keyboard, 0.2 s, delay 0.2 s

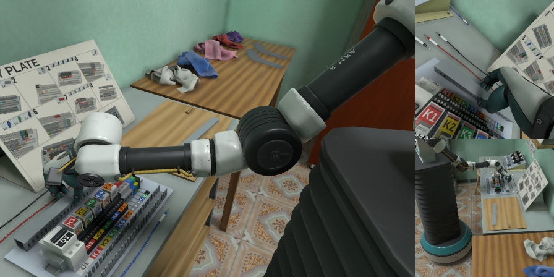R -272 499 431, 1 100 1, -95 1 31, 24, tips 15 27 124, 25 66 125, 6 65 126, -10 43 56, -22 41 51. Base. Camera 1322, 6 57 82, 99 -11 0

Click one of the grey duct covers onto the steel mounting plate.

> f1 s1 x15 thumb 3 15 -8 index -2 -8 -3 middle 0 -7 -4
